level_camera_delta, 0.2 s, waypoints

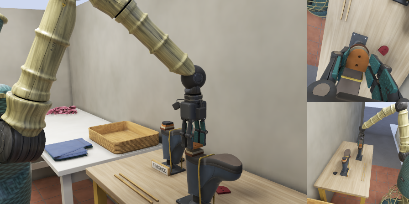R 135 321 999, 0 100 1, 82 -1 57, 48. Base. Camera 566, -1 17 99, 100 3 0

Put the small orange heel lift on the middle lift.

R500508500499501500491 B500500500
